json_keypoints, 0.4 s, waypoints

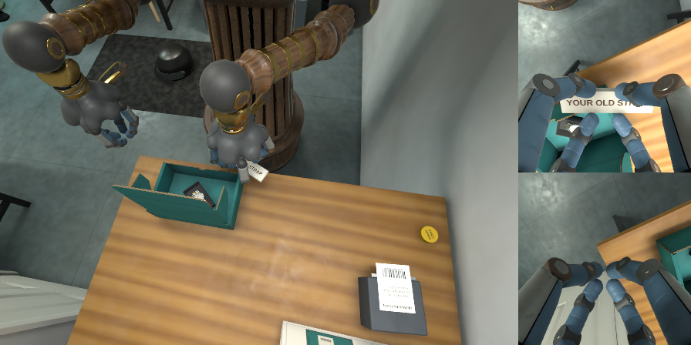R 586 -221 938, 1 0 -100, 94 34 1, 15, tips 0 -17 179, 17 0 179, 0 17 179, -17 0 179. L 608 121 923, -1 0 -100, -34 94 1, 40, tips 0 31 177, 32 4 177, -3 -28 177, -30 -2 177. Base. Camera 881 234 1531, -38 -10 -92, -17 98 -4
{"right": {"points": [585.8, -220.8, 1058.1, 570.0, -226.5, 938.0, 602.8, -214.8, 938.2], "thumb": [0.0, -17.4, 179.1], "index": [16.9, -0.1, 178.6], "middle": [-0.2, 17.1, 179.4], "ring": [-16.7, -0.2, 178.6]}, "left": {"points": [608.6, 120.4, 1042.7, 597.6, 148.9, 922.8, 617.6, 92.7, 922.5], "thumb": [0.0, 31.5, 177.0], "index": [32.0, 3.5, 177.1], "middle": [-3.2, -27.8, 177.2], "ring": [-30.0, -1.9, 176.9]}, "base": [0.0, 0.0, 0.000]}

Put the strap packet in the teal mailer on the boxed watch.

{"right": {"points": [585.8, -221.1, 1057.9, 570.1, -226.8, 937.8, 602.8, -215.2, 938.0], "thumb": [0.0, -17.6, 178.9], "index": [17.3, 0.1, 179.3], "middle": [-0.2, 17.0, 179.4], "ring": [-17.2, -0.2, 178.8]}, "left": {"points": [624.0, 17.6, 1041.2, 607.9, 33.7, 921.3, 638.6, 1.1, 921.2], "thumb": [0.0, 28.1, 175.6], "index": [24.9, 0.3, 174.3], "middle": [-0.3, -21.3, 174.4], "ring": [-24.4, 0.5, 174.9]}}
